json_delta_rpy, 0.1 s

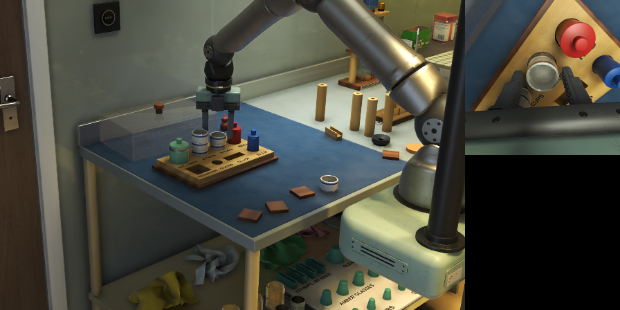R 653 44 66, 0 0 -100, -70 -71 0, 51. Camera -627 1219 738, 66 -64 -39, -68 -73 3

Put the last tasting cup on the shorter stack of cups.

{"arm": {"position": {"x": 0.1, "y": 0.1, "z": 10.3}}}
